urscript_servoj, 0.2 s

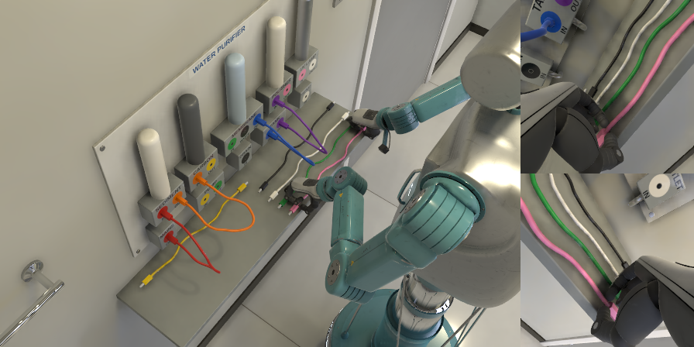R joints 23 43 -69 102 -10 -68 71, 397 -254 898, 9 -26 -96, 100 -1 9, 3, tips 18 34 106, 18 61 108, 6 44 74. L joints 19 14 -63 90 -23 -78 61, 399 87 898, 9 26 -96, -100 1 -9, 4, tips 17 -33 106, 18 -60 108, 7 -44 74. Torso joints 504. Base. Camera -47 845 2273, 35 -47 -81, -80 -61 0
servoj([0.4012, 0.7524, -1.2012, 1.7848, -0.1811, -1.1851, 1.2463]) # right
rq_move(246) # right
set_thumb([0.018, 0.034, 0.106]) # right
set_index([0.018, 0.061, 0.108]) # right
set_middle([0.006, 0.044, 0.074]) # right
servoj([0.3257, 0.2366, -1.0957, 1.5751, -0.3958, -1.3658, 1.0638]) # left
rq_move(245) # left
set_thumb([0.017, -0.033, 0.106]) # left
set_index([0.018, -0.060, 0.108]) # left
set_middle([0.007, -0.044, 0.074]) # left
set_torso([0.504])
set_base([0.000, 0.000, 0.0000])

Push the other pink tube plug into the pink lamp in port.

servoj([0.4366, 0.7388, -1.1964, 1.7682, -0.0759, -1.2079, 1.1733]) # right
rq_move(254) # right
set_thumb([0.018, 0.037, 0.106]) # right
set_index([0.019, 0.056, 0.108]) # right
servoj([0.3489, 0.2217, -1.0697, 1.5585, -0.3119, -1.3911, 1.0004]) # left
rq_move(255) # left
set_thumb([0.017, -0.036, 0.106]) # left
set_index([0.019, -0.055, 0.108]) # left
set_middle([0.007, -0.044, 0.075]) # left
set_base([0.000, 0.000, 0.0001])
